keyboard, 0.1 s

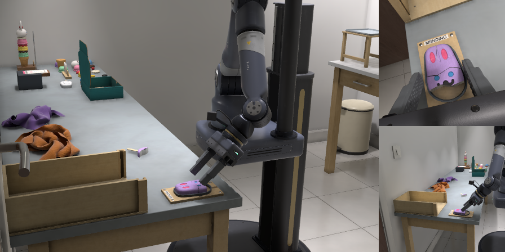R 32 520 1189, -67 71 -24, -34 0 94, 60. Base. Camera 1321, 0 31 95, 100 -1 0

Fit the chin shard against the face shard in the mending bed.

> a3 r9 w2 k4 e6 l2 x35
